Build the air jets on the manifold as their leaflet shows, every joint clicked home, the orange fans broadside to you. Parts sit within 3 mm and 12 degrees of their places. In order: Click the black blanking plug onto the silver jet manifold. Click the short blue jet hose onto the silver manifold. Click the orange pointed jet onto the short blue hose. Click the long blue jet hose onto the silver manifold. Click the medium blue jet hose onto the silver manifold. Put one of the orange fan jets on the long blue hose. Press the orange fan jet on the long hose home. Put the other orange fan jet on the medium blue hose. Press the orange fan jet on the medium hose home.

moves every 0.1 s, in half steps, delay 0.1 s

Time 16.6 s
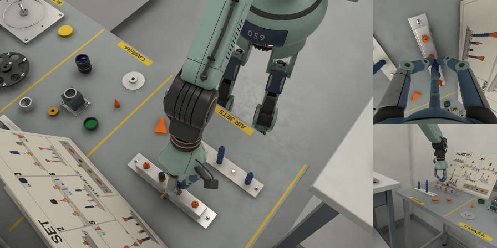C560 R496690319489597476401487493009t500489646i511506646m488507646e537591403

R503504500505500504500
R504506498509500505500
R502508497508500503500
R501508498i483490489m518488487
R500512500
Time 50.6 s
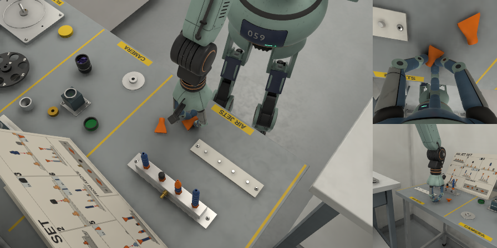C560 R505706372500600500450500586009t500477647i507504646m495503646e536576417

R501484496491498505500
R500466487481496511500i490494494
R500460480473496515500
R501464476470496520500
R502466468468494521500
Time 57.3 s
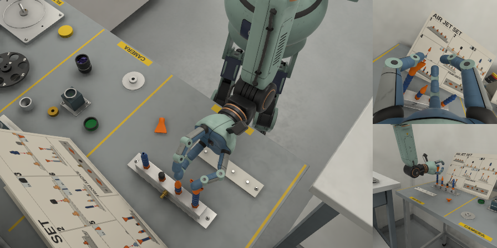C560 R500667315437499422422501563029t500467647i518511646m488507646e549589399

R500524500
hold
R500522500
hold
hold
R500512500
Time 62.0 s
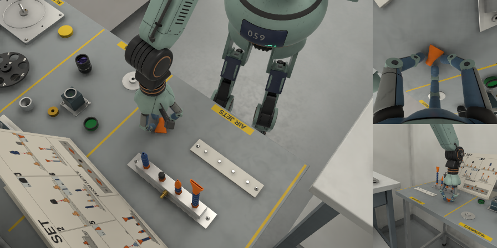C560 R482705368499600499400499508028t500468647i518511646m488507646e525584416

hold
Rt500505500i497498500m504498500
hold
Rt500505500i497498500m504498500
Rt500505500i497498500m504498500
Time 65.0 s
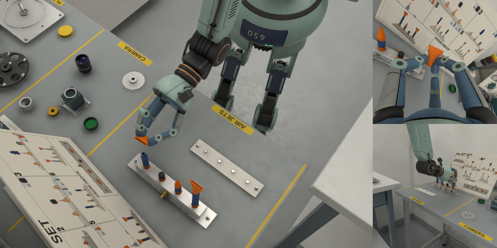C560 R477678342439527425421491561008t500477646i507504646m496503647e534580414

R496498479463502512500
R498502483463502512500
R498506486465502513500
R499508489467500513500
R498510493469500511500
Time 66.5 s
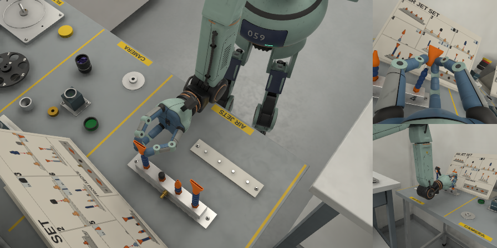C560 R476680337437482424422506563008t500477646i507504646m496503647e527607399

R502514501494502508500
R500512500
R501512498
R500512500
R500512500
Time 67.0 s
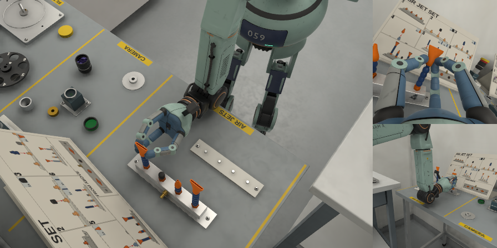C560 R477683337437478425423505563008t500477646i507504646m496503647e526612397

R500508500
R500506500
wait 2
Rt500497499i502502500m497501500
hold
Rt500497499i502502500
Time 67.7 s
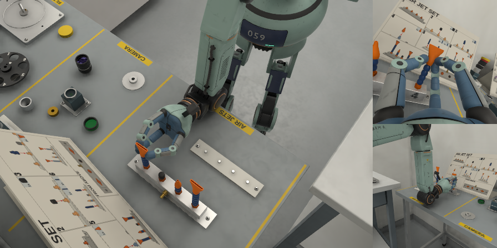C560 R477684337437477426423506563009t500476646i508504647m496503647e526613397

Rt500496499i502502500m497501500
Rt500494500i502502500m497501500
Rt500495501i502502500
Ri503502500m497501500
Rm497502500
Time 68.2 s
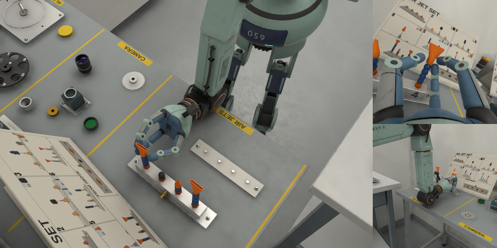C560 R477684337437478425423506563021t500468646i511507646m491505646e526613397

Ri503501499
Ri503501499
Ri503502500
Ri504503501
R503500502i503502501
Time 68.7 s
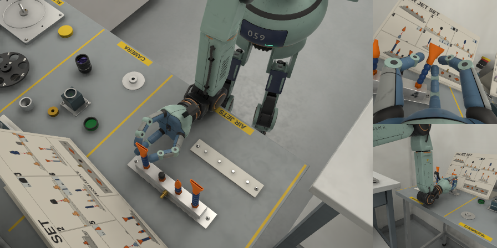C560 R477684337437478425423506563026t500467646i515509646m489507646e526613397

R512498517
R521492532501500498500
R511470531508500496500
R494448524515498494500
R477438513519498492500
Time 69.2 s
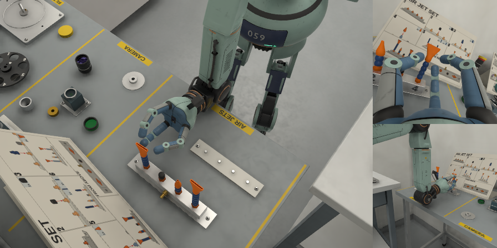C560 R479680343437482424423504563028t500467646i518510647m489507646e527603401

R467442500520500490500
R466466481517500491500
R472490471513498493500
R483508479508498496500
R495518494504500498500
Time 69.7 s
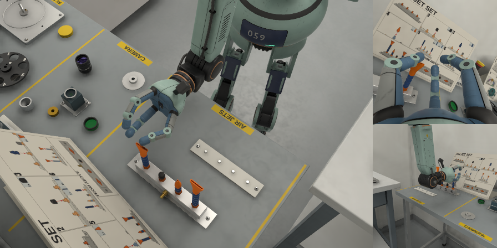C560 R472671340437498422422500563028t500467646i518510647m489507646e528590409

R498522499
R500520500
R500518500t500501500
R500522500
R500522500
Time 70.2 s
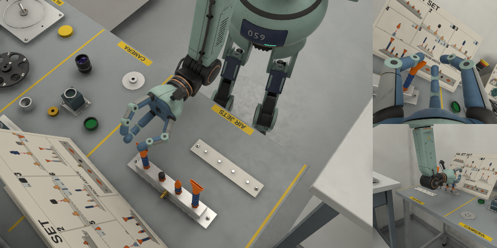C560 R471674339437498422422501563028t500468646i518510647m489507646e527593407

hold
R500520500
hold
R500518500t500502500i509505500m487508500
R500510500t500494500i515509500m479512500
R500500500t500492500m481511500
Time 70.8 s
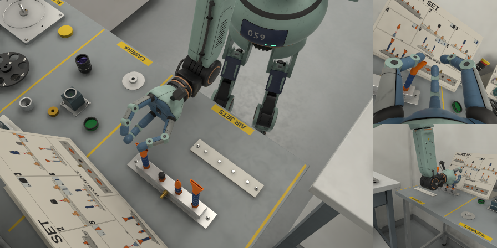C560 R471674339437498422422503563031t500468646i519511647m486508646e527593407

R500488500t500492500
R500474500t500493501
R505458504t500497501
R510450513503500500500t500501500
R517456523511500493500
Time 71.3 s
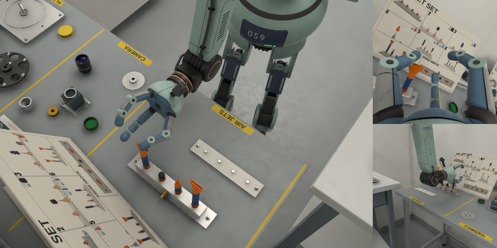C560 R472668340437500422422500563061t500459647i533519647m468519647e530585412

R525468532519500485500t500502500
R534474541523500480500
R540472549526500480500t500501500
R542474550526500480500
R542474550524502478500
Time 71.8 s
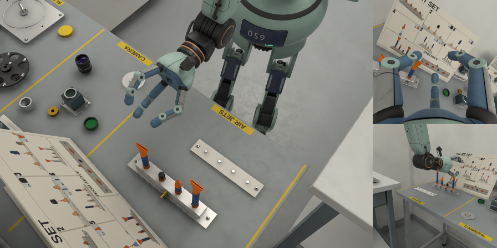C560 R479660349439520424422500563060t500462647i533519647m467519647e539569424

R535478543522502482500
R527484534518500486500
R514492518510500490500
R504496505504500495500
hold
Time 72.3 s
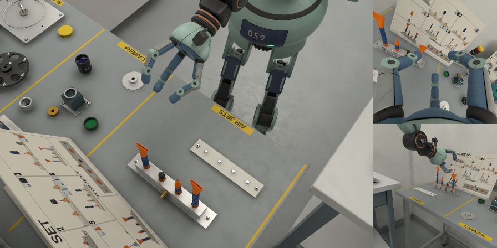C560 R488656360443542430423501563060t500462647i533519647m467519647e551556441

hold
hold
hold
hold
hold
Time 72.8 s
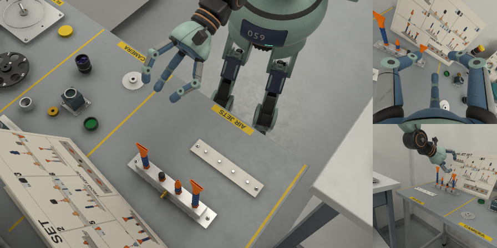C560 R488656360443542430423500563060t500462647i533519647m467519647e551556441

hold
hold
hold
hold
hold
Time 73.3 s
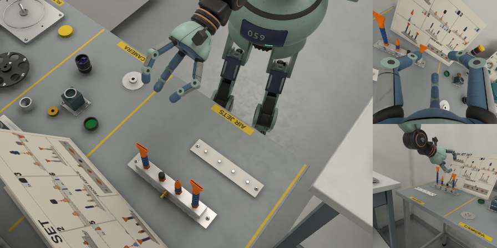C560 R488656360443542430423500563060t500462647i533519647m467519647e551556441

done
